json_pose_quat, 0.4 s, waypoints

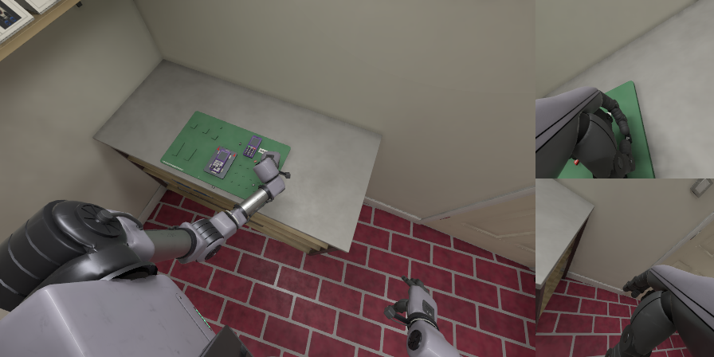R 428 -319 131, 0 0 -100, 100 0 0, 96, tips 15 -12 123, 26 105 124, 5 106 125, -16 106 122, -40 102 103. L 519 305 15, 3 -4 -100, -82 -58 0, 0, tips 15 -34 108, 22 -56 110, 5 -43 69, -11 -40 61, -27 -38 56. Base. Head 45 68. Camera 201 40 889, 27 27 -92, 70 -71 0
{"right": {"position": [0.428, -0.319, 0.131], "rotation": [0.001, -0.707, -0.707, 0.001], "gripper": 0.096, "thumb": [0.015, -0.012, 0.123], "index": [0.026, 0.105, 0.124], "middle": [0.005, 0.106, 0.125], "ring": [-0.016, 0.106, 0.122], "little": [-0.040, 0.102, 0.103]}, "left": {"position": [0.519, 0.305, 0.015], "rotation": [0.012, 0.887, -0.461, 0.023], "gripper": 0.000, "thumb": [0.015, -0.034, 0.108], "index": [0.022, -0.056, 0.110], "middle": [0.005, -0.043, 0.069], "ring": [-0.011, -0.040, 0.061], "little": [-0.027, -0.038, 0.056]}, "base": [0.000, 0.000, 0.000], "head": [0.777, 1.181]}

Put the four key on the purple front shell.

{"left": {"position": [0.485, 0.342, 0.061], "rotation": [0.009, 0.939, -0.343, 0.026], "thumb": [0.016, -0.039, 0.106], "index": [0.022, -0.051, 0.108], "middle": [0.005, -0.043, 0.065], "ring": [-0.011, -0.041, 0.059], "little": [-0.027, -0.039, 0.053]}}
